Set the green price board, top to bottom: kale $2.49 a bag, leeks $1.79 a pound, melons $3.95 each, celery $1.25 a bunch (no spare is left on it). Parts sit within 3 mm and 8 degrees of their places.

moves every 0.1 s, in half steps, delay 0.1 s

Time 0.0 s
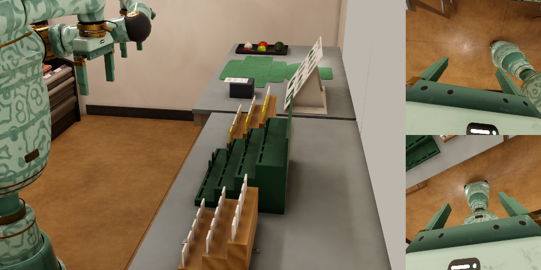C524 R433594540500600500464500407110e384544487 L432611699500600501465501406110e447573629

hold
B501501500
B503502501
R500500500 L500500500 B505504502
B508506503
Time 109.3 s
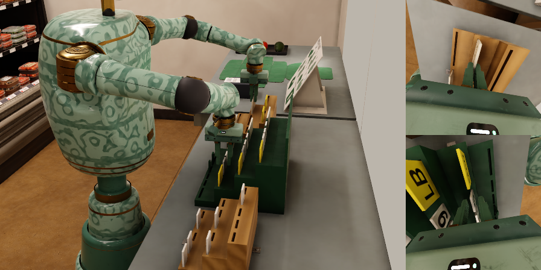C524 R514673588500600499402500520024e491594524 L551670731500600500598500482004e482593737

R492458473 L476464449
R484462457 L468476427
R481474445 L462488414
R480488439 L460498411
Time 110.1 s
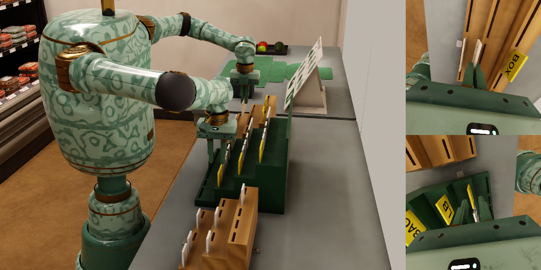C524 R508664569500600500402500520024e482586506 L537663701500600500598500482004e478591739

R477510438 L459510409e528504485
R479514437 L460508411
R480514439 L460510411
R478514440 L460510411
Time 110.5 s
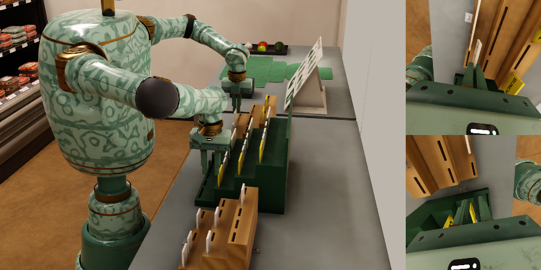C524 R503666555500600500402500520024e473586495 L528666682500600500598500482004e484593735

R478514440 L460510411
R478516440 L458512411
R480518439 L460516411
R479522441 L461520412
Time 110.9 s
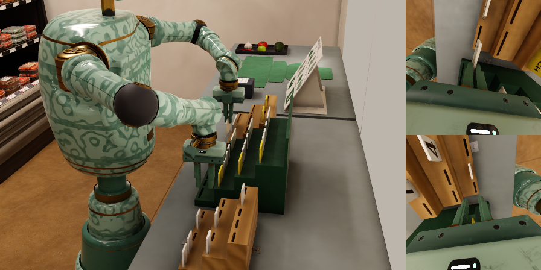C524 R498669542500600500402500520024e462587486 L520668662499600500598501482004e494598727

R482526449 L464526420
R486528460 L468530431
R492524477 L479534455
R497516493 L490532478
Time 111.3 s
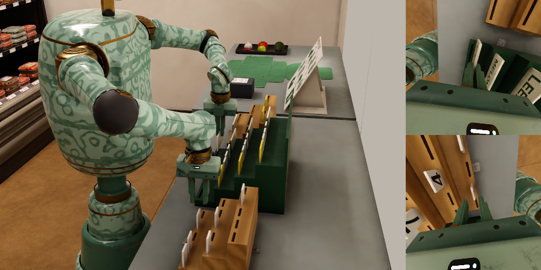C524 R495675531499600500402499520024e453589481 L512674645499600501598501482004e503605715

R500508500 L497524493
L497512499
L498504501
hold
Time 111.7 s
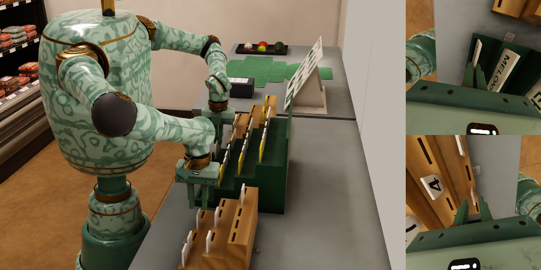C524 R494677530499600500402499520024e453590481 L511679642499600500598501482004e504609712

hold
hold
hold
hold
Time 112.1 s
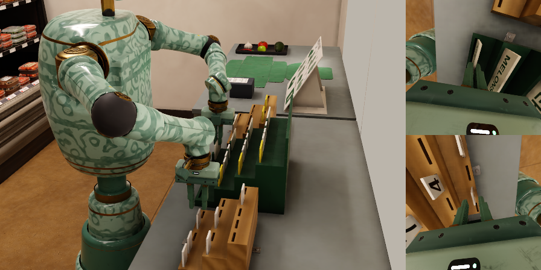C524 R494677530499600500402499520024e453590481 L511680642499600500598501481004e504609712

hold
R500510500 L496502500499500498500
R501522502 L492504502
R499528503 L492506502
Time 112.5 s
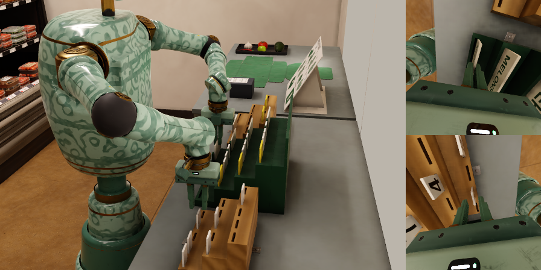C524 R494678530499600500402500520024e453590481 L510680642499600500598501481004e504609712

R500530500 L496508500
R500524500 L500510500
R500514500 L500510500
R498506501 L498512501
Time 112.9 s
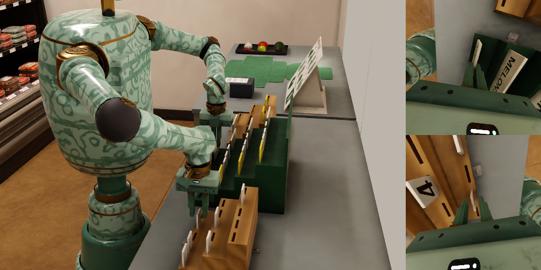C524 R494684530499600500402499520024e455593482 L509682642499600500598501482004e503610712

R498502501499500498476 L500514500500502500500
L500512500
L500506500
hold
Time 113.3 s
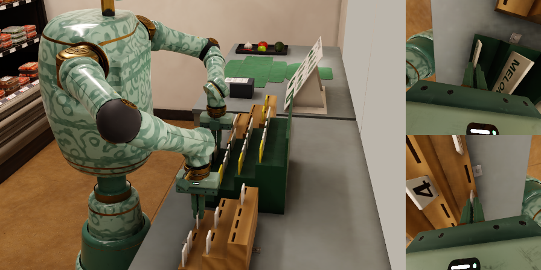C524 R494685530500600499402500520004e455594482 L509685642499600500598501481004e503611711

hold
R500496500 L500500500500500500520
R500490500 L500498500
R500482500 L499494498
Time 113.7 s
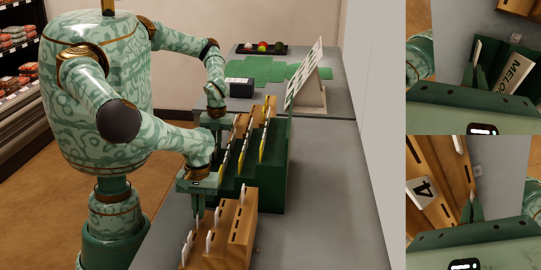C524 R494685530500600499402500520004e455594482 L509685642499600500598501481021e503611711

R498472501 L498488501
R501460511 L498474501
R503454525 L501458502
R506454550 L507446506
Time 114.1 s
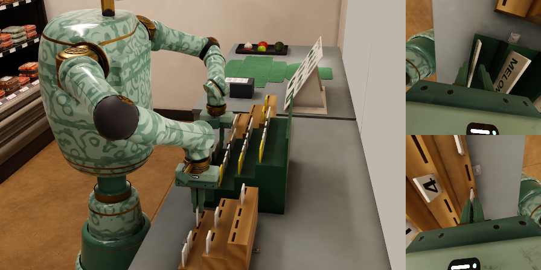C524 R494679531500600499402500520004e454591481 L509682642499600500598501481024e503610712

R507458572 L514438511
R511466588e567486544 L521438517
R511472594 L529442519
R512478596 L536450525
